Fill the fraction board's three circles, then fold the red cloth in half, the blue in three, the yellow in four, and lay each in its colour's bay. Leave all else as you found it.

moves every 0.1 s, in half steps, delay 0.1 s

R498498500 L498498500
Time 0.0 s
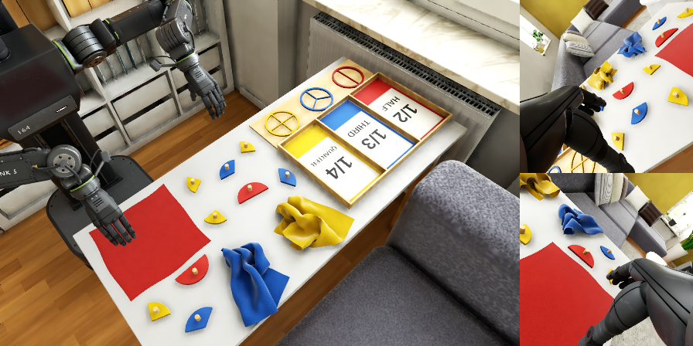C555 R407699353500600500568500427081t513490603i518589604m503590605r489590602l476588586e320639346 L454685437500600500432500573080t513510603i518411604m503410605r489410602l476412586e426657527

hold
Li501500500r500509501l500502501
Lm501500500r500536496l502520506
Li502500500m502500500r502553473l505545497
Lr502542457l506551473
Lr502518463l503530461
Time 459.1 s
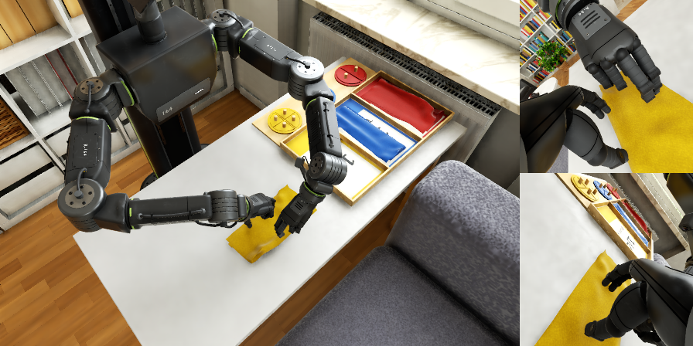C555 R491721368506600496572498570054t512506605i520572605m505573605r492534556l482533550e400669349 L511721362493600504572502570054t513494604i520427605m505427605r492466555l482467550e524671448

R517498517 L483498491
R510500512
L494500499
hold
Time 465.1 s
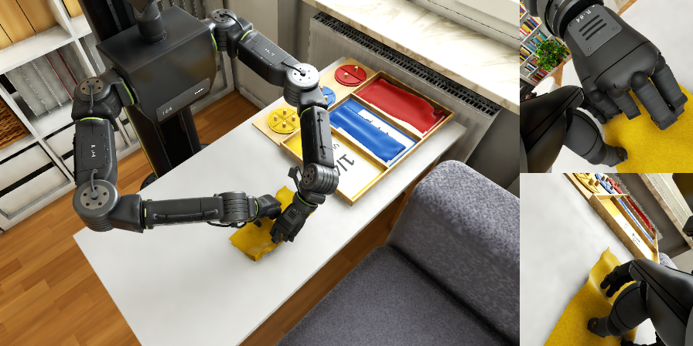C555 R496728372506600496572498570040t512512604i520566605m505561605r492534556l482533550e405673351 L507728360494600504572502570040t513492605i520440605m505439605r492466555l482467550e522675445

Ri500495500m500494500 L498502502t500495500i500504500m500505500
Rt500505500i500495500m500494500 Lt500494500i500504500m500505500
Rt500505500i500495500m500494500 Lt500494500i500505500m500505500
Rt500505500i500495500m500494500 L500504502t500494500i500505500m500505500
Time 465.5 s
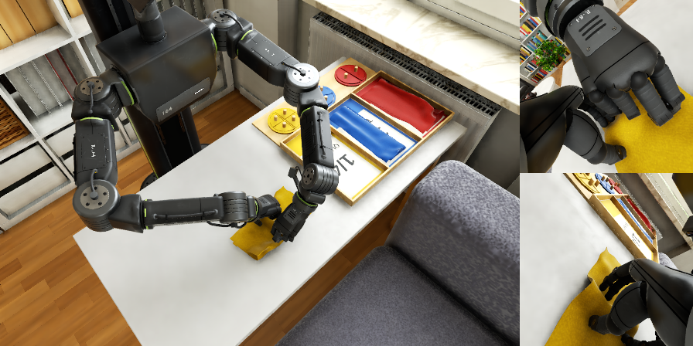C555 R496728372506600496572498570031t512515605i520562605m505555606r492534556l482533550e405673351 L507728360494600504572502570032t513490605i520445605m505445605r492466555l482467550e522675445

Rt501505500i500494500m500494500 Lt500493500i500505500m500505500
R498504502t501506500i500494500m500494500 Lt500493500i500505500m500505500
Rt501506500i500494500m500494500 Lt500493500i500505500m500505500
Rt500506500i500494500m500494500 Lt500493500i500505500m500505500
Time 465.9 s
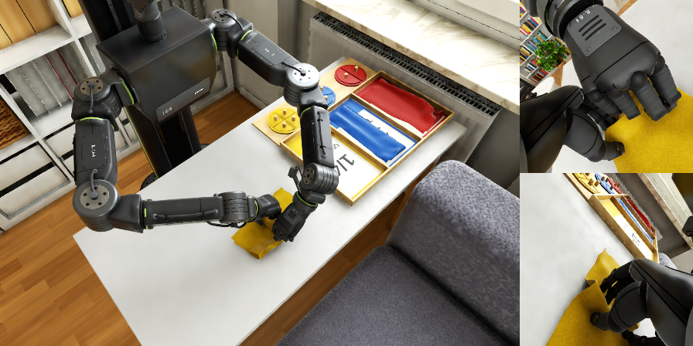C555 R496728372506600496572498570020t512519605i520556606m505548606r492534556l482533550e405673351 L507728360494600504572502570021t513485605i520451605m505450605r492466555l482467550e522675445

Rt500506500i500494500m500494499 L498502502t500492500i500506500m500505500
Rt500507500i499493500m500493499 Lt500492500i500506500m500505500
Rt501508499i499492499 Lt500492499i500507498m500506499
R498506500t501508499i499491499 L500504500t500491499m500506499
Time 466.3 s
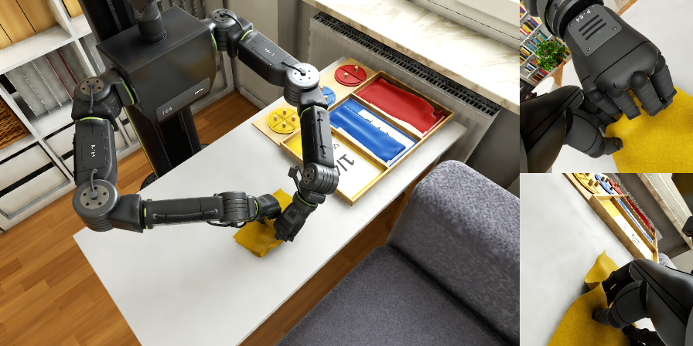C555 R496728372506600496572498570011t512524605i521551606m505542606r492534556l482533550e405673351 L507728360494600504572502570011t513480605i520456606m505455606r492466555l482467550e522675445

Rt501504499i500492499m500497498 Lt500493499
Rt501506499i499496499m499496498 Lt500489497i498503499m499503498l500500499
Rt501514496i498494497m499492496r500500498l500500499 L500504502t501482495i497506498m499507496r500500498l500500498
R498504502t502520493i498492496m498489494l500500498 Lt501476492i496509496m499509495
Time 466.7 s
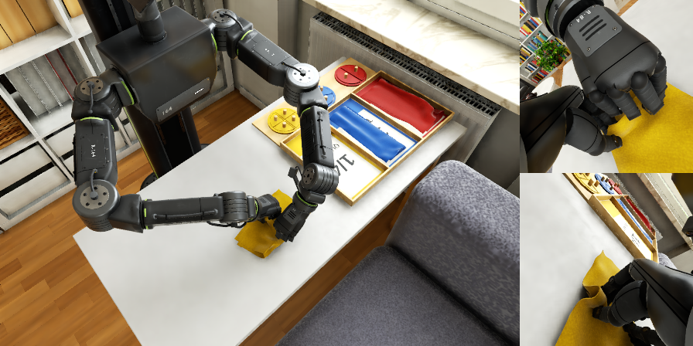C555 R496728372506600496572498570004t512526605i520544606m506541607r492534556l482533550e405673351 L507728360494600504572502569005t513477605i521459605m505459606r492466555l482467550e522675445

Rt503523492i498491496r500500497l501500498 Lr500500498l501500498
R498504502i498492496m497489494l501500498 Lr500500498l501500498
Rr500500498l501500498 Lr500500498
Rt503523492m498489493r500500498l500500498 Lr500500498l500500498
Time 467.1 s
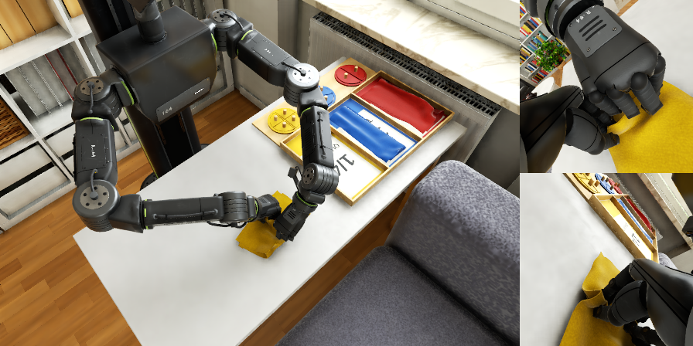C555 R496728372506600496572498570001t512527605i519540605m506540607r492534553l483533547e405673351 L507728360493600504572502569000t512473605i519460605m504462604r492466552l483467547e522675445

Rr500500498l500500498 Lr500500498l500500498
R498506500r500500498l500500498 Lm500507496r500500498
Rr500500498 Lr500500498l500500498
Rr500500498l500501499 Lr500500498
R498504502r500501498l500501499 Li498510496r500499498l500499499
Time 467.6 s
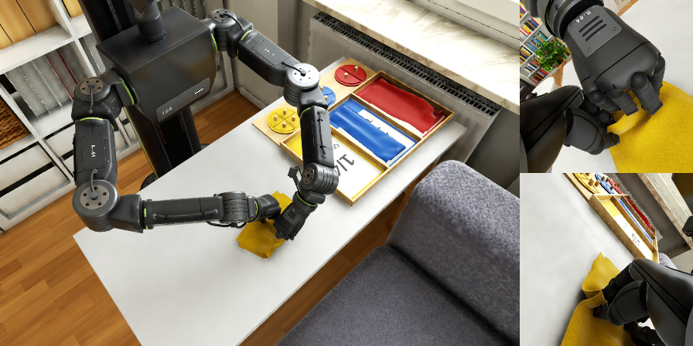C555 R496728371506600496572498570001t512527605i519540605m506541607r492533550l482533545e405673351 L507728360494600504572502570000t512473605i519459605m505461604r492466549l482467544e522675445

Ll500499499
Rl500501499 Lt502479493m499508496
Rr500501499 Lr499499499l500499499
R500506502
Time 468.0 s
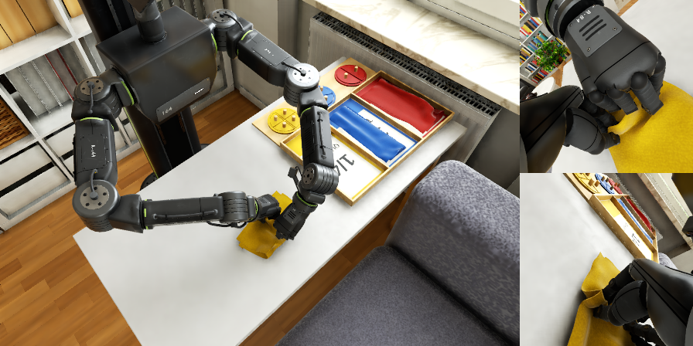C555 R496728372506600496572498570001t511527605i519540605m506541607r492534548l482534543e405673351 L507728360494600504572502570000t512473605i522461604m504462605r492465548l482466543e522675445

Lr500499499
Rr499501499l500501500
R498504502
Lm501507496
hold
L500504502
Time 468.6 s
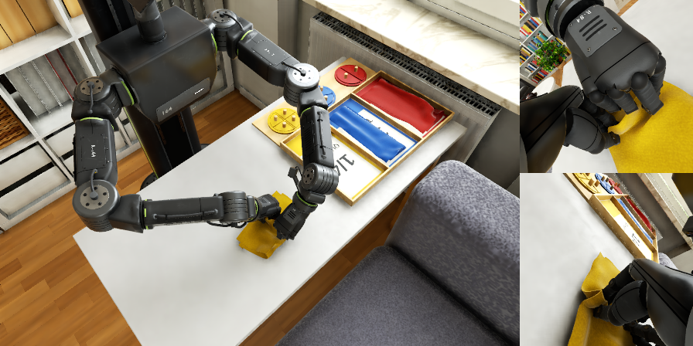C555 R496728372506600496572498570001t511527605i519540605m506541607r491536547l482535543e405673351 L507728360494600504572502570000t513473605i522461605m504462605r492464547l482465543e522675445

Lt502478492m499508495
hold
R498506500
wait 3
R500502502 L500502502
R500500502i498493497 L500498502
R500494502 L500492502
R500488502 L498486502
R499480504 L498478500
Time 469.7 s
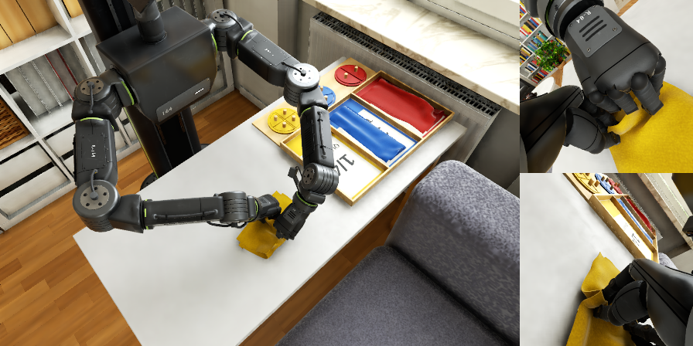C555 R496728372506600496572498570001t511527605i519540605m506541607r491536547l482535543e405673351 L507728360494600504572502570000t513473605i522461605m505462605r492464547l482465543e522675445

R501476504 L498474500
R501474504 L498472500
R501472504 L496472499
R501472504 L496472501
